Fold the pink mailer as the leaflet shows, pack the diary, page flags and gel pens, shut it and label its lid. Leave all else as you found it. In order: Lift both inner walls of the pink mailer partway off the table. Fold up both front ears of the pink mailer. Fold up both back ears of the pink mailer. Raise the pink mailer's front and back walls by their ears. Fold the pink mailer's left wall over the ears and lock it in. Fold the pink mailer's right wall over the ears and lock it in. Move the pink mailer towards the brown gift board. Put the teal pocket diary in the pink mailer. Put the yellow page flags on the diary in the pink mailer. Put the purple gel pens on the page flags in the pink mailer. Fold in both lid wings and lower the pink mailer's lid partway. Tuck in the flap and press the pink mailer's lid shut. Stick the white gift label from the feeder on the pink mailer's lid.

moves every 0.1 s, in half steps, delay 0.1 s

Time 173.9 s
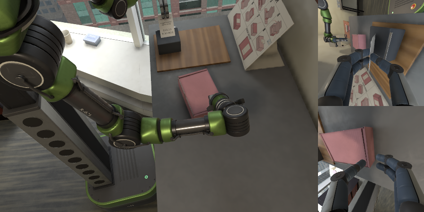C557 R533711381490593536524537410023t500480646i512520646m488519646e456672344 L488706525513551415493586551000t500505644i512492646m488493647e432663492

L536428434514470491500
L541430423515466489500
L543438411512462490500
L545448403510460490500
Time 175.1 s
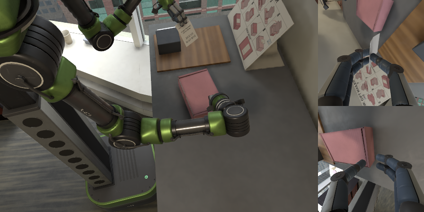C557 R533711380490593536524537410023t500480646i512520646m488519646e457672344 L510687482560562450465577554000t500505645i512492646m488493647e415676459

L547520393511460498500
L548524396513458495500
L548528396512456490500t500491496i500511495
L545530395512454484500
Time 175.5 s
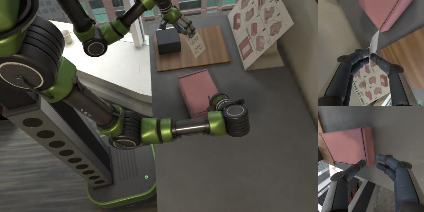C557 R533711380490593536524537410023t500480646i512520646m488519646e457672344 L518691465569565469453573549000t500505645i512492646m488493647e411676454

L531532390506450479500
L514532386501448474500
L491528386496448471500
L470524388490452469500
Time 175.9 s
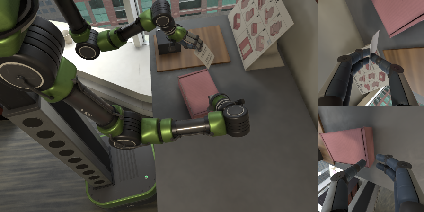C557 R533711380490593536524537410023t500480646i512520646m488519646e457672344 L524696448582557492449577539000t500505645i512493646m488493647e404677452

L455522392486458470500
L448520395482464470500
L446522395478468467500
L450524396477472464500
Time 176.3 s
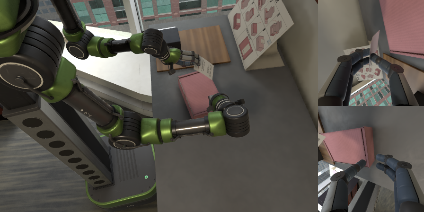C557 R533711380490593536524537410023t500480646i512520646m488519646e457672344 L517700429591541511458588520000t500505645i512493646m488493647e397676455

L466532399475472462500
L483538405474472458500
L501538425476476460500
L511532445480480467500
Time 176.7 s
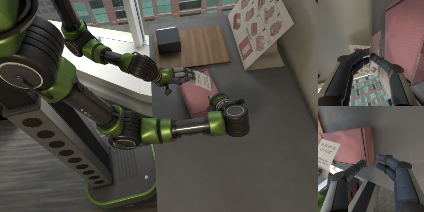C557 R533711380490593536524537410023t500480646i512520646m488519646e457672344 L514705414595522522477597503000t500505645i512493646m488493647e398676456

L510520470486488479500
hold
hold
hold
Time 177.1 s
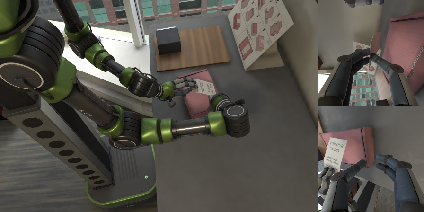C557 R533711380490593536524537411023t500480646i512520646m488519646e457672344 L516707410596515526486599496000t500505645i512493646m488493647e401677454

hold
hold
Lt500492496m500512494
L500498502
L499500504
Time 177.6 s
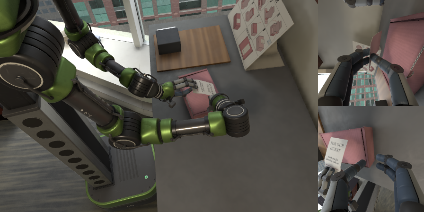C557 R533711380490593536524537411023t500480646i512520646m488519646e457672344 L516707410596515525486599496000t500506645i512493646m488494646e401677454

hold
L499500504
hold
hold
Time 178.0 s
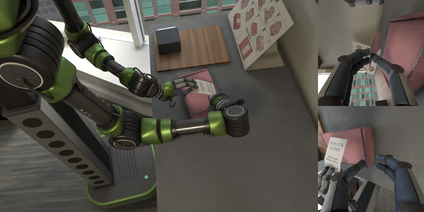C557 R533711380490593536524537410023t500480646i512520646m488519646e457672344 L516708410596515525486599496000t500506645i512493646m488494646e401677454

hold
R498500510498500500500 L500508502500494500500
R500500518496500499500 L501516504500488500500
R502502527492500498500 L505526505500482498500
R506502530493500496500 L507528506500480498500
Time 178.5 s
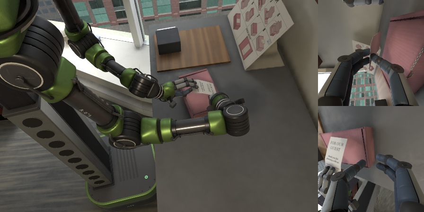C557 R533711382490593535524536410023t500480646i512520646m488519646e457672345 L516709411595515529486599496000t500506645i512493646m488494646e402677453

R505502534491500496500 L505528505500484498500
R505502534491500496500 L502524502500488500500
R505502534490500498500 L499524504
R505502534490500498500 L498520502500498502500
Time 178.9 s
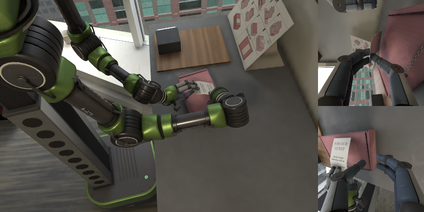C557 R534712387492595530525531408023t500480646i512520646m488519646e458672347 L517714412592514537487599495000t500506645i512493646m488494646e405677450

R505502534492502498500 L496520501496500509500
R505504534493502496500 L492518498492500517500
R505504534493500496500 L490516498491500525500
R506504532491500496500 L488514498488500530500
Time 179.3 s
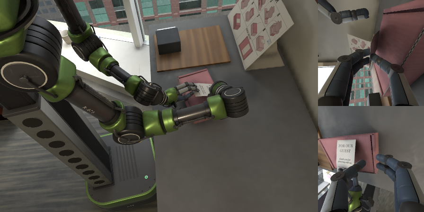C557 R536713393493597525525526407023t500480646i512520646m488519646e459671349 L516718412590521537480598492000t500506645i512493646m488494646e406677450

R506502532490500498500 L490514498487500534500
R504502529492500498500 L492514500484500538500
R502500521 L494514499484500539500t500492497i500511494m500511495
L496512501484500538500
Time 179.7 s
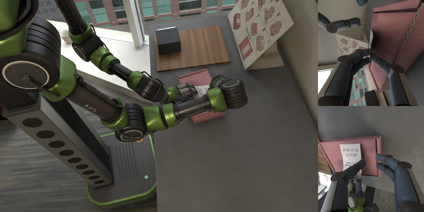C557 R537713397494598521525522406023t500480646i512520646m488519646e460670351 L515720411585539535464592485000t500506645i512493646m488494646e407677449

L496506499490500527500
hold
L498500500499500506500
L498500500
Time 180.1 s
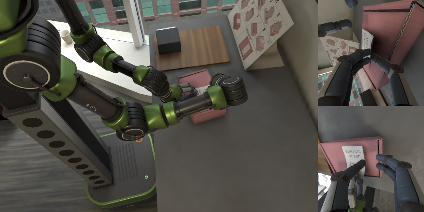C557 R537713397494598520525521406023t500480646i512520646m488519646e460670351 L515722411579552533451585480000t500506645i512494645m488494646e410676447

hold
hold
hold
hold
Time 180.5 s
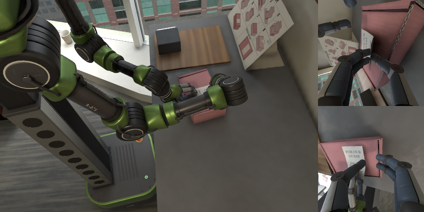C557 R537713398494598520525521406023t500480646i512520646m488519646e460670351 L515722411578553533451585480000t500506645i512494645m488494646e410676447

R498498502
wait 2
R493502513494500499500
R488506526490500498500
R478510545485500495500
R474514558481500494500
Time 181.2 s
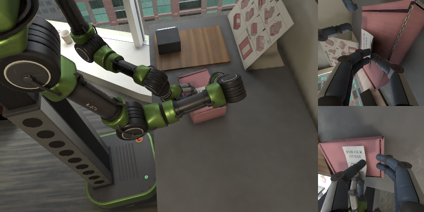C557 R536714401495599516525517405023t500480646i512520646m488519646e460670353 L515722411578553533451585480000t500506645i512494645m488494646e410676447

R468516567479500494500
R467520569477500493500
R469524559481500494500
R474528546485500495500
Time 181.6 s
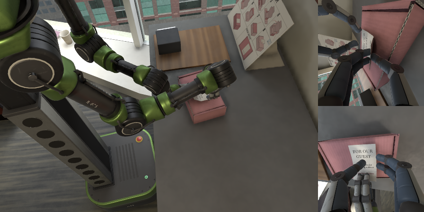C557 R531718411499600504526504404023t500480646i512520646m488519646e457671357 L515722411578553533451585480000t500506645i512494645m488494646e410676447

R480530526
R487530514
R489528502498500500500
R492526500
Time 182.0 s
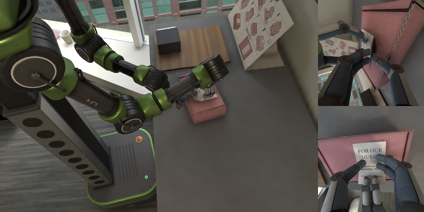C557 R529722414500600500526500403023t500480646i512520646m488519646e456671358 L515722411578553533451585480000t500506645i512494645m488494646e410676447

R494518499
Rm500501501 Lt500490496i500508496
hold
hold
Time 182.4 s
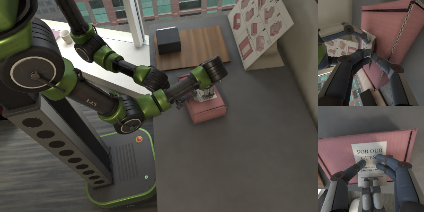C557 R528723414501600500526500403022t500480645i512520646m488519646e456671358 L515722411578553532451585480000t500507646i512495645m488493647e410676447

Ri500499500m500501501 L500494500t500495498i500504498m500506497
L500492500t500500499i500501500m500501500
Ri500499501 L502490500t500501500i500498500m500498500
L502490502t500502500i500497500m500497500
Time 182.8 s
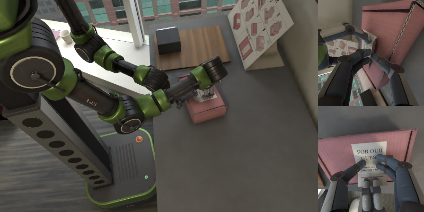C557 R528723414501600500526500403022t500480645i512520646m488519646e456671358 L515721411578553533451585480000t500509646i512494645m488492647e410676447

Ri500498501 L502490502t500503500i500495500m500496500
Rt500499501m500502501 L502492502t500507499i500492501m500493500
R496512499 Lt500507499i500494501
L500496500t500506499
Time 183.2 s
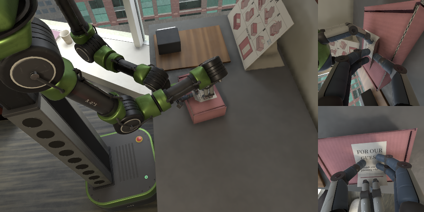C557 R528723414501600500526500403022t500480646i512520647m488519647e456671358 L516720411578553532451585480013t500517646i512487646m488486647e410676447

Li500498501
Li500498501
hold
Lt500499499
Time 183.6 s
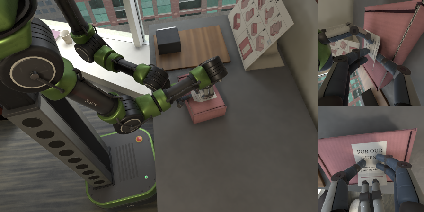C557 R528723414501600500526500403022t500480646i512520647m488519647e456671358 L516720411578553533451585480017t500519645i512485647m488485647e410676447

Rt500498500m500503501
R496510499i500498500 Lt500498500
R496502499 Lt500497500
R496492499
